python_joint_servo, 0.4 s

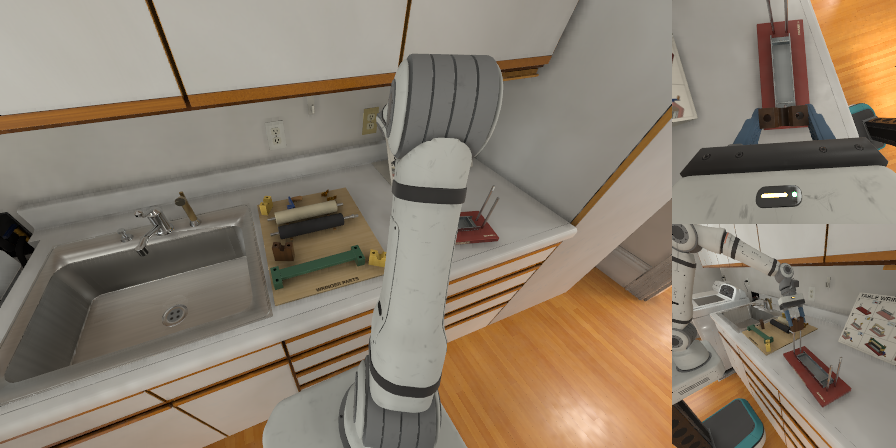R joints 28 21 99 -35 59 -84, 487 -347 201, -14 -48 -87, -96 27 0, 57. Torso joints 540. Base. Camera 0 119 649, 67 -27 -69, -38 -93 0
arm.servo_j([0.484, 0.361, 1.727, -0.608, 1.031, -1.466])
arm.gripper.move(0.057)
torso.move(0.540)
base.move(0.000, 0.000, 0.000)

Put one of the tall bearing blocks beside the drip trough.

arm.servo_j([0.483, 0.425, 1.792, -0.659, 0.927, -1.374])
arm.gripper.move(0.047)
